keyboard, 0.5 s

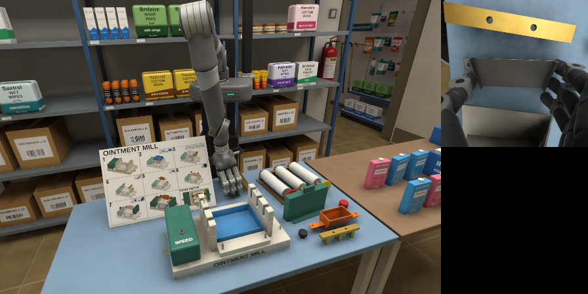R 9 627 931, 9 100 2, 39 -1 -92, 109, tips 0 -70 176, 30 62 178, 0 62 178, -30 57 178. Base. Camera 664, -1 43 90, 100 3 0

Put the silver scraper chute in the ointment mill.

> d1 r1 x18 thumb 0 15 0 index 0 -11 0 middle 0 -8 0 ring 0 -10 0
